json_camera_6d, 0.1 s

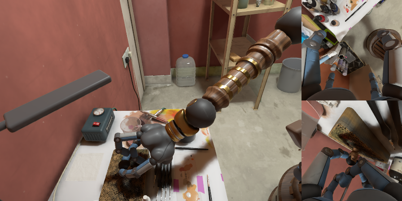R -80 202 570, -77 59 24, 6 44 -90, 28, tips 0 -26 174, -26 0 113, 0 22 180, -34 0 132. L 247 185 208, 12 77 62, -1 -62 78, 195, tips 0 110 179, 110 0 179, 0 -110 179, -110 0 179. Camera 1355, -12 -77 -62
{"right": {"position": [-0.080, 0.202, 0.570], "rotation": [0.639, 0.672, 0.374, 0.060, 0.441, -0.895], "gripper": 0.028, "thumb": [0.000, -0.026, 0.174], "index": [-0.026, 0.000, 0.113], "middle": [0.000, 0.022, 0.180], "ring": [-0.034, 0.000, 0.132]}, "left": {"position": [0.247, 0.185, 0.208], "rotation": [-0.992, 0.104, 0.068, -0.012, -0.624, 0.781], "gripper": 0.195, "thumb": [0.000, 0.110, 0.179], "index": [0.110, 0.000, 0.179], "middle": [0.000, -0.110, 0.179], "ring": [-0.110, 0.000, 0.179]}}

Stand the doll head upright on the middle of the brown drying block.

{"right": {"position": [-0.080, 0.203, 0.571], "rotation": [0.640, 0.672, 0.373, 0.059, 0.442, -0.895], "gripper": 0.013, "thumb": [0.000, -0.018, 0.170], "index": [-0.026, 0.000, 0.114], "middle": [0.001, 0.008, 0.174], "ring": [-0.034, 0.000, 0.132]}, "left": {"position": [0.247, 0.185, 0.208], "rotation": [-0.992, 0.104, 0.067, -0.013, -0.624, 0.781], "gripper": 0.195, "thumb": [0.000, 0.110, 0.179], "index": [0.110, 0.000, 0.179], "middle": [0.000, -0.110, 0.179], "ring": [-0.110, 0.000, 0.179]}}
